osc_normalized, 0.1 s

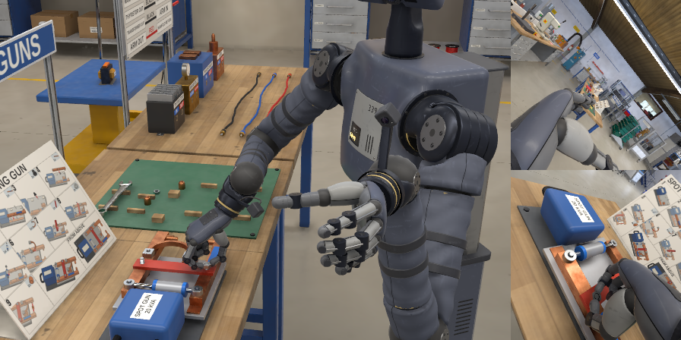R 424 -131 57, 0 1 -100, 100 4 0, 5, tips 17 32 106, 18 60 108, 7 45 63, -10 42 56, -22 42 51. L 461 488 501, 100 7 4, 8 -99 -11, 96, tips 15 12 123, 21 -106 124, 4 -106 125, -13 -107 122, -28 -104 102. Base. Camera 737 1124 872, -30 -86 -41, -94 33 -1

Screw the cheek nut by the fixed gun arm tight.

[-0.002, 0.001, 0.003, 0.000, -0.004, -0.128, 1.00, 0.000, 0.000, 0.000, 0.000, 0.000, 0.000, 0.000, 0.000, 0.000, 0.000, 0.000, 0.000, 0.000, 0.000, 0.000, 0.000, 0.000, 0.000, 0.000, 0.000, 0.000, -1.00, 0.000, 0.000, 0.000, 0.000, 0.000, 0.000, 0.000, 0.000, 0.000, 0.000, 0.000, 0.000, 0.000, 0.000, 0.000, 0.000, 0.000, 0.000]
